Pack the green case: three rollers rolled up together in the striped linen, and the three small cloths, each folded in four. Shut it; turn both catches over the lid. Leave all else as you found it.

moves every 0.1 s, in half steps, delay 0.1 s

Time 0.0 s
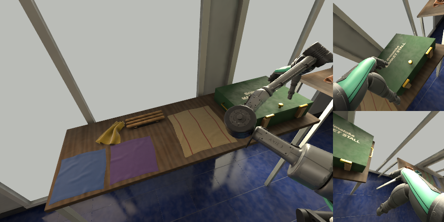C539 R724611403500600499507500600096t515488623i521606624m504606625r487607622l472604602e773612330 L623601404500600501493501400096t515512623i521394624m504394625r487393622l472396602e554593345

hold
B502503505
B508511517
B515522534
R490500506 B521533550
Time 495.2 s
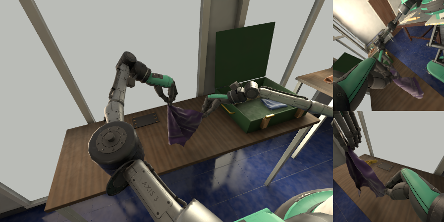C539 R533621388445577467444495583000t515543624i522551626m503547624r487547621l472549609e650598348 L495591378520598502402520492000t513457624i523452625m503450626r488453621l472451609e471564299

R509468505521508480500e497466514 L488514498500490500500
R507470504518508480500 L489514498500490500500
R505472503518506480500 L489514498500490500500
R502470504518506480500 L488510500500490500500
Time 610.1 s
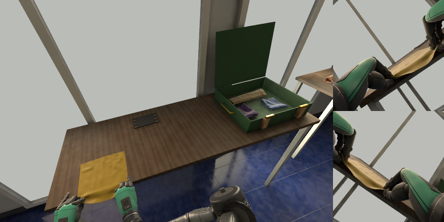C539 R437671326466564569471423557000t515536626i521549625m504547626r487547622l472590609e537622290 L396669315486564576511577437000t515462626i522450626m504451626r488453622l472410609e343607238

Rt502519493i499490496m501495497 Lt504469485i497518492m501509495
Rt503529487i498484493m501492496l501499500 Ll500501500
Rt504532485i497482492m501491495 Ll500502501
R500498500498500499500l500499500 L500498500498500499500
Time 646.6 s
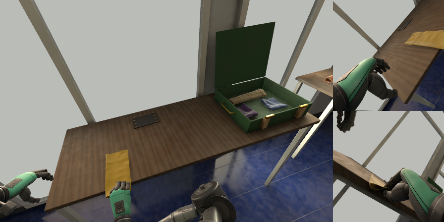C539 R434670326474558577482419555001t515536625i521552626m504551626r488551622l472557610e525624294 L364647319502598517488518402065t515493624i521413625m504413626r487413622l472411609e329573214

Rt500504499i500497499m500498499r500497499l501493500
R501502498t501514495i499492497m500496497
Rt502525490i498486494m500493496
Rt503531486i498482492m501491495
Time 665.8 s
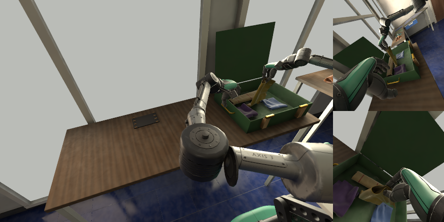C539 R633623457495599513467486593000t515537625i520551626m506551626r488547621l473549610e718592388 L566610403527594521425534443065t515493624i521413625m504413626r487413622l472411609e515569300

R506516481
R505516480500502500500
R506516481
R507514483500502500500
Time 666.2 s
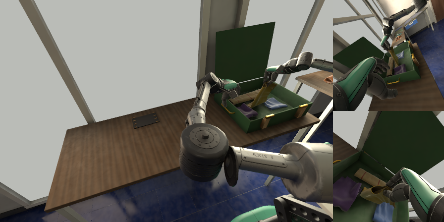C539 R634626454495599513468486594000t515537625i520551626m506551626r488547621l473549610e720593386 L566610403527594521425534443065t515493624i521413625m504413626r487413622l472411609e515569300

R504508489
R502506492
hold
hold
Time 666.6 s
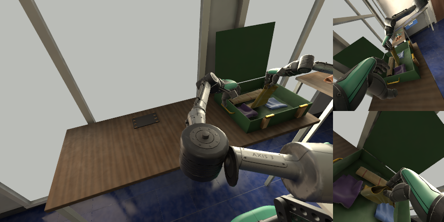C539 R635627451496599513469486594000t515537625i520551626m506551626r488547621l473549610e722594385 L567610403527594521425534443065t515493624i521413625m504413626r487413622l472411609e515569300

hold
hold
hold
hold
hold
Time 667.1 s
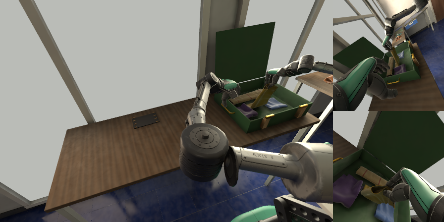C539 R635627451496599513469486594000t515537625i520551626m506551626r488547621l473549610e722594385 L566610403527594521425534443065t515493624i521413625m504413626r487413622l472411609e515569300

hold
hold
hold
hold
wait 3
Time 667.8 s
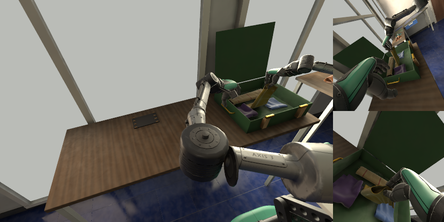C539 R635627451496599513469486594000t515537625i520551626m506551626r488547621l473549610e722594385 L566610403527594521425534443065t515493624i521413625m504413626r487413622l472411609e515569300

hold
R501500498
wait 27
R500504496
R502508492
R506512485
R506514481e515498495
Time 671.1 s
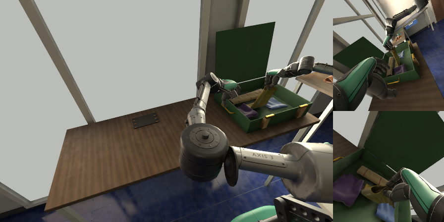C539 R636629450496599513469486594000t515537625i520551626m506551626r488547621l473549610e723595385 L566610403527594521425534443065t515493624i521413625m504413626r487413622l472411609e515569300

R507518479
R506518481
R506518481
R506518478
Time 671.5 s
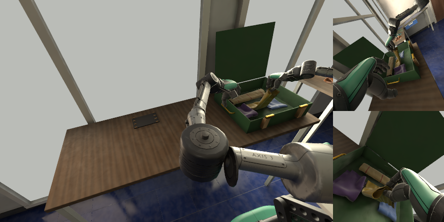C539 R637633446496599513469486594000t515537625i520551626m506551626r488547621l473549610e726595383 L566610403527594521425534443065t515493624i521413625m504413626r487413622l472411609e515569300

R506520478
R506520481
R505520482
R505522482498500499500
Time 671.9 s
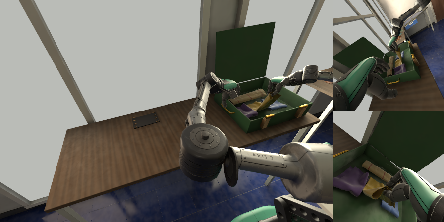C539 R638637442495599513469486594000t515537625i520551626m506551626r488547621l473549610e729597381 L566610403527594521425534443065t515493624i521413625m504413626r487413622l472411609e515569300

R507522483
R507522483498500499500
R507522483498500499500
R504522484498500499500
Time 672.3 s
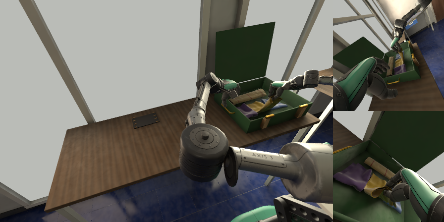C539 R640641438496599512469487594000t515537625i520551626m506551626r488547621l473549610e730598380 L566610403527594521425534443065t515493624i521413625m504413626r487413622l472411609e515569300

R504524484497500498500
R504524484
R506524485
R505524487497500501500
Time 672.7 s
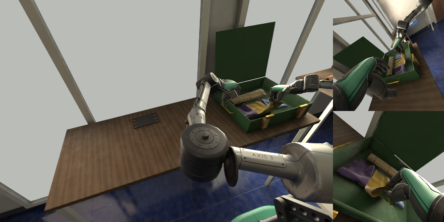C539 R640645436497599510469489594000t515537625i520551626m506551626r488547621l473549610e731599379 L566610403527594521425534443065t515493624i521413625m504413626r487413622l472411609e515569300

R503526490496500500500
R501526494
R500524496497500498500
R502522497497500498500
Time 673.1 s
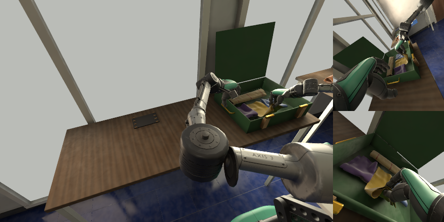C539 R641651434497600508469491595000t515537625i520551626m506551626r488547621l473549610e731601377 L567610403527594521425534443065t515493624i521413625m504413626r487413622l472411609e515569300

R502516497
R501512498498500499500
hold
R500502500
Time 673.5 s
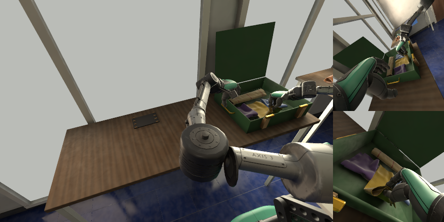C539 R641654433498600507469493595000t515537625i520551626m505551626r488547621l473549610e731602377 L567610403527594521425534443065t515493624i521413625m504413626r487413622l472411609e515569300

hold
hold
hold
hold
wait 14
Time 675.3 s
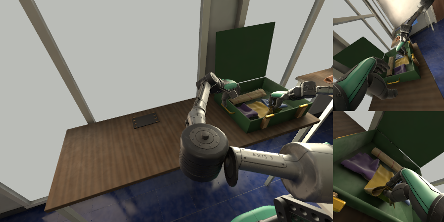C539 R641654433498600507469493595000t515537625i520551626m505551626r488547621l473549610e731602377 L566610403527594521425534443065t515493624i521413625m504413626r487413622l472411609e515569300

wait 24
R498498503
R497498510498500499500
R495496518496500500500e487492511
R492494523494500499500
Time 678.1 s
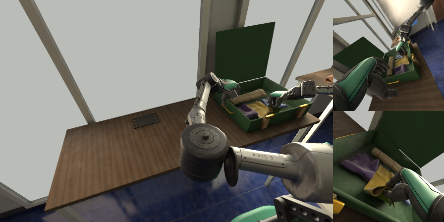C539 R641654434498600506469494595000t515537625i520551626m505551626r488547621l473549610e730602378 L567610403527594521425534443065t515493624i521413625m504413626r487413622l472411609e515569300

R492494526494500499500
R492496526494500499500
R492498526494500499500
R492498526495500497500
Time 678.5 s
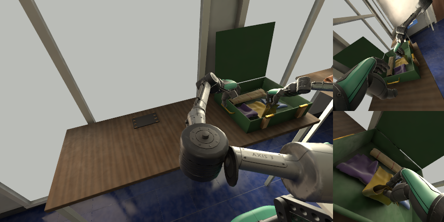C539 R639653439499600501469499595000t515537625i520551626m505551626r488547621l473549610e726601381 L566610403527594521425534443065t515493624i521413625m504413626r487413622l472411609e515569300

R491500525495500497500
R491502525492500498500
R491504525492500498500
R492504526494500499500
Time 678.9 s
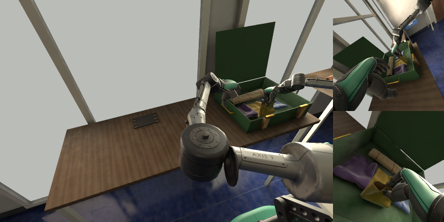C539 R637654444501600496468504595000t515537625i520551626m505551626r488547621l473549610e721601384 L566610403527594521425534443065t515493624i521413625m504413626r487413622l472411609e515569300

R493506524495500497500
R493506524494500499500
R492508523494500499500
R493510524494500499500
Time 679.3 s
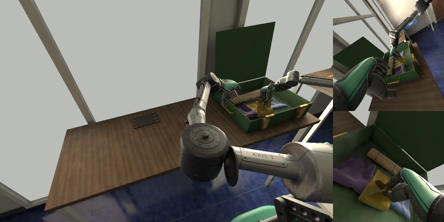C539 R636655449503600492468509594000t515537625i520551626m505551626r488547621l473549610e716601386 L566610403527594521425534443065t515493624i521413625m504413626r487413622l472411609e515569300

R493512521495500497500
R494512522497500498500
R493514521495500497500
R494516522494502499500
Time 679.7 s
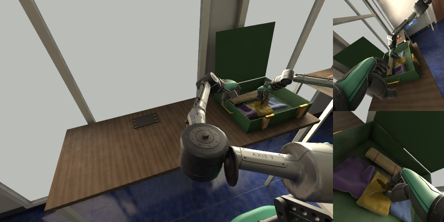C539 R635658453504599488469513594000t515537625i520551626m505551626r488547621l473549610e710601387 L566610403527594521425534443065t515493624i521413625m504413626r487413622l472411609e515569300

R493516521492500498500
R494516519490500497500
R493516517489500496500
R495516513490500497500
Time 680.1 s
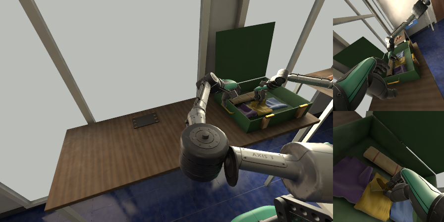C539 R633661457506598481469520593000t515537625i520551626m505550626r488547621l473549610e702601389 L566610403527594521425534443065t515493624i521413625m504413626r487413622l472411609e515569300

R497512510492500498500
R499508506494500499500
hold
hold
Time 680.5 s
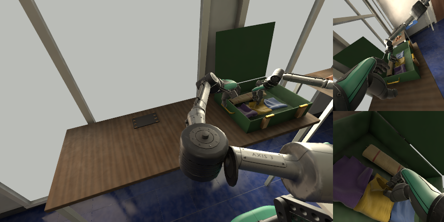C539 R633663459508597475469526592000t515537625i520551626m505550626r488547621l473549610e698601389 L566610403527594521425534443065t515493624i521413625m504413626r487413622l472411609e515569300

hold
hold
hold
Rt502518492i500494497m499501498r499509502l498507501
R500498500t500494499i501515501m498515500r499521502l497522502
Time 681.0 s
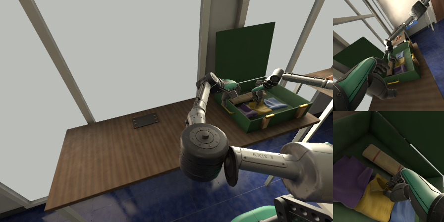C539 R633663459508597476469526592000t515537625i520551626m505551626r488547621l473549610e698601389 L566610403527594521425534443065t515493624i521413625m504413626r487413622l472411609e515569300

Rt500477500i501527500m499527501r500528501l499530500
Rt500471501i500528499m500522500r500525499
Rt500480501i500518499m500515500r501515498
Rm500508499r501507499l502507499
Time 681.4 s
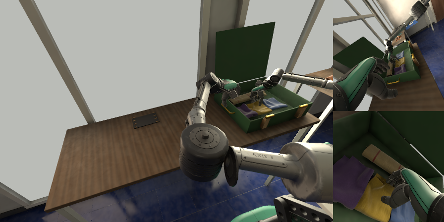C539 R633663459508597476469526592050t515513625i521580625m504577625r487580622l471580610e698601389 L566610403527594521425534443065t515493624i521413625m504413626r487413622l472411609e515569300

R500500500t500499500
hold
Rr500501500
hold
R499498502
hold
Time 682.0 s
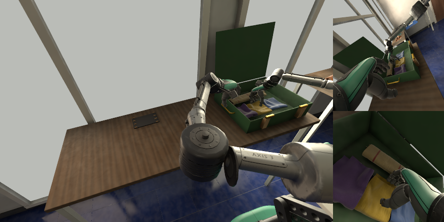C539 R633663459508597476470526592055t515512625i521582625m504582625r488582622l473584610e698601389 L566610403527594521425534443065t515493624i521413625m504413626r487413622l472411609e515569300

R498496503
R499496502
R499496502
R499496502
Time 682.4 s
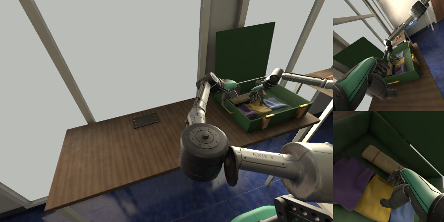C539 R632663460508597476470526592055t515512625i521582625m504582625r488582622l473584610e697601390 L566610403527594521425534443065t515493624i521413625m504413626r487413622l472411609e515569300

hold
R501496503
R501498503
R500496504
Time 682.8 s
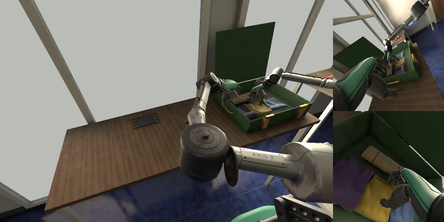C539 R632662460508597476469526592055t515512625i521582625m504582625r488582622l473584610e697600390 L566610403527594521425534443065t515493624i521413625m504413626r487413622l472411609e515569300

hold
R499496502
R499498502
hold
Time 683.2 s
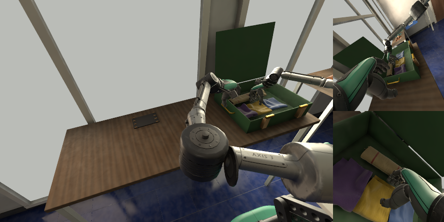C539 R632662461508597476469526592055t515512625i521582625m504582625r488582622l473584610e696600390 L566610403527594521425534443065t515493624i521413625m504413626r487413622l472411609e515569300

R499498502
hold
hold
hold
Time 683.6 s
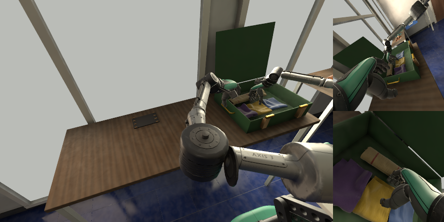C539 R632661461508597476469526592055t515512625i521582625m504582625r488582622l473584610e696600390 L566610403527594521425534443065t515493624i521413625m504413626r487413622l472411609e515569300

R502490501
R502480501503500499500
R501468503506500501500e515484506
R499462502508500502500
R500456500508500502500
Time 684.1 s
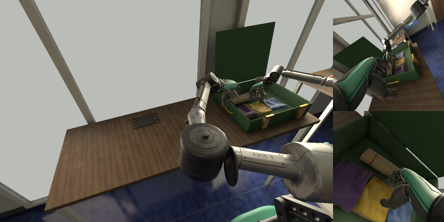C539 R632657462507597478469523592055t515512625i521582625m504582625r488582622l473584610e698597391 L566610403527594521425534443065t515493624i521413625m504413626r487413622l472411609e515569300

R501456494508500502500
R502456492510500503500
R504456489511500504500
R505458487511500504500
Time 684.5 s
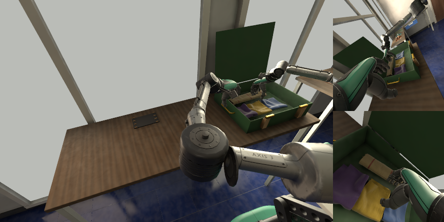C539 R632649461506599485469516594055t515512625i521582625m504582625r488582622l473584610e704596390 L566610403527594521425534443065t515493624i521413625m504413626r487413622l472411609e515569300

R504458484511500504500
R505462487510500503500
R504466489508500502500
R502476492505500503500
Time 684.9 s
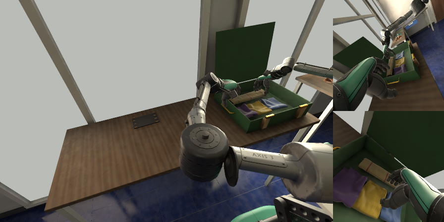C539 R633641458503600493469508595055t515512625i521582625m504582625r488582622l473584610e710595390 L567610403527594521425534443065t515493624i521413625m504413626r487413622l472411609e515569300

R501482494503500502500
R502490497502500501500
hold
hold
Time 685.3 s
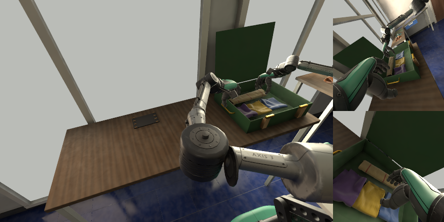C539 R633637457502600495469505595055t515512625i521582625m504582625r488582622l473584610e712594389 L566610403527594521425534443065t515493624i521413625m504413626r487413622l472411609e515569300

hold
B503500501
B510500502
B519500503
B525501504
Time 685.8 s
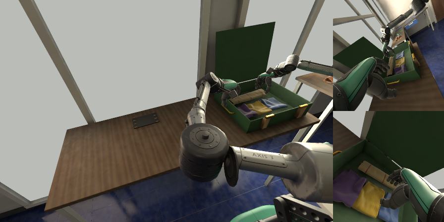C539 R633637458502600495469505595055t515512625i521582625m504582625r488582622l473584610e711594391 L566609403527594521425534443065t515493624i521413625m504413626r487413622l472411609e514569301

B526501504
B521501504
B511500502
hold
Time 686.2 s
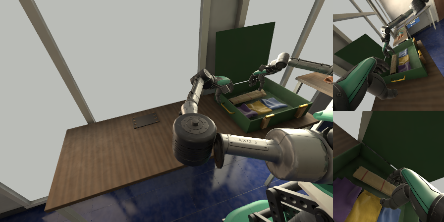C539 R627638469502600494468506594055t515512625i521582625m504582625r488582622l473584610e707594401 L561611413527594521426534442065t515493624i521413625m504413626r487413622l472411609e511569309

R504492489
hold
hold
hold
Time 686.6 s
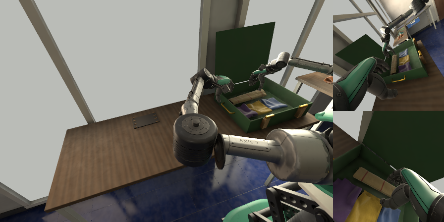C539 R628637467502600495467505594055t515512625i521582625m504582625r488582622l473584610e707594401 L562609412526594521426534442065t515493624i521413625m504413626r487413622l472411609e511569309

hold
hold
hold
R504490493 L499496509499496495500t500495500i500505500m500505500r500504500l500503500
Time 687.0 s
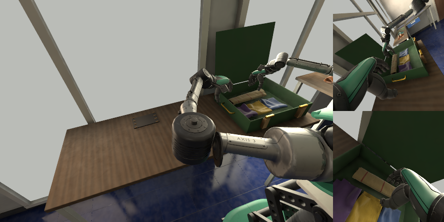C539 R627638469502600495467506594055t515512625i521582625m504582625r488582622l473584610e706594401 L561610413527594521426534442065t515493624i521413625m504413626r487413622l472411609e511569310

R507484488 L496498523496492486500
R510472483 L493496540494486478500t500495500i500505500m500505500r500505500l500503500
R512464475 L493494549493480473500i500501500m500501500r500504500l500504500
R516458472 L493492552490478469500t500489499i500506500m500503499
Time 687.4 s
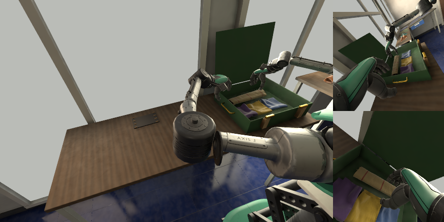C539 R629634466502600495468505594055t515512625i521582625m504582625r488582622l473584610e710593401 L561609418535591520434539436055t515488624i521418625m504418626r488418622l473415610e511570314

R517458470498500499500 L493492552490478469500t500499500i500501500m500501500
R516460472 L493494552492480470500t500491499i500506499m500504499e508528534
R514460471498502499500 L494494554492478470500t500503500i500499500m500501500e509534533
R516460472 L492496553490478469500e510536531
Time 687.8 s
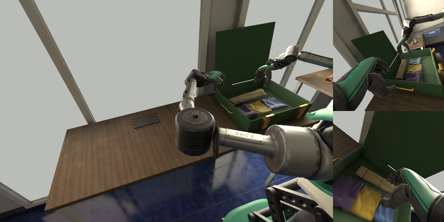C539 R632626460502600495468505595055t515512625i521582625m504582625r488582622l473584610e714591400 L560607429551584520453547425044t515481624i521423625m504421625r488420622l473418610e513575321

R514458471 L492492553493478468500e511532529
R515462470497500501500 L493494552493478468500e512534528
R516462468 L495492553492478470500e514532531
R517462466497500498500 L495494553490478469500e516532528
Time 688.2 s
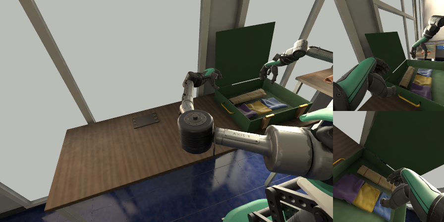C539 R635618454501600494469506595055t515512625i521582625m504582625r488582622l473584610e719588399 L559605440565572524476549416049t515485624i521421625m504421625r488420622l473418610e516582327

R515464465 L495494553490478469500e517532526
R514466464 L494494550492478470500e517532526
R514468464498500499500 L494494550492478470500e519530527
R515468462496500500500 L496494551492478470500e521528528
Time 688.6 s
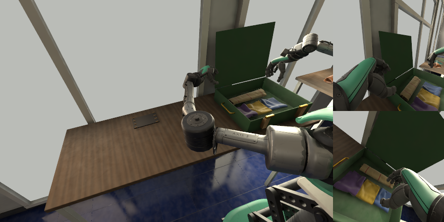C539 R638611447502600493469507595055t515512625i521582625m504582625r488582622l473584610e722585397 L558604450575559530499546411049t515485624i521421625m504421625r488420622l473418610e519588332

R516468461 L496494551491478467500e523526529
R514470460 L496494551491478467500e523526529
R513468461498500499500 L496494551492478470500e525524528
R513470461497500498500 L496496551492478470500e527522529
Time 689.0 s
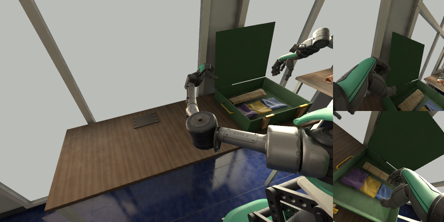C539 R641604439502600492469508595055t515512625i521582625m504582625r488582622l473584610e725583396 L558602461582543538522538410049t515485624i521421625m504421625r488420622l473418610e524593338

R513468461 L496492551492478470500e529518530
R516470461497500498500 L496494551490478469500e529516530
R514470460 L498494552490478469500e530512531
R513470461 L498494552490478469500e530508531
